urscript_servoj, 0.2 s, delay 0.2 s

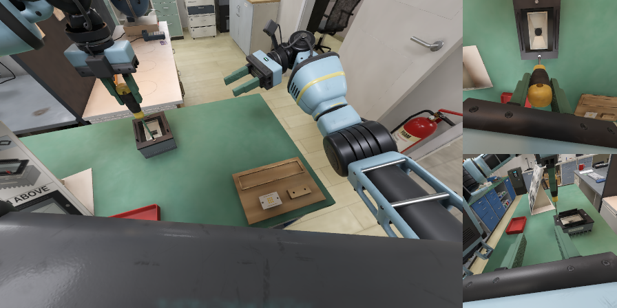R joints 92 0 -29 43 -73 102 -74, 566 27 248, -45 85 -26, 88 47 0, 50. L joints 134 51 -99 97 -75 97 59, 500 296 240, -1 0 -100, 24 -97 -1, 33. Torso joints 445. Base. Head 4 55. Camera 164 5 488, 58 4 -82, 6 -100 0
servoj([1.6023, 0.0068, -0.5014, 0.7535, -1.2820, 1.7783, -1.3002]) # right
rq_move(139) # right
servoj([2.3423, 0.8898, -1.7279, 1.6863, -1.3078, 1.6970, 1.0378]) # left
rq_move(178) # left
set_torso([0.445])
set_base([0.000, 0.000, 0.0000])
set_head([0.0649, 0.9559])

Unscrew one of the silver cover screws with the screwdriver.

servoj([1.5966, 0.0057, -0.5029, 0.7451, -1.2833, 1.7789, -1.3081]) # right
servoj([2.3003, 0.9010, -1.6790, 1.6942, -1.3340, 1.7160, 0.0981]) # left
rq_move(254) # left
set_torso([0.447])
set_base([0.000, 0.000, -0.0001])
set_head([0.0634, 0.9540])
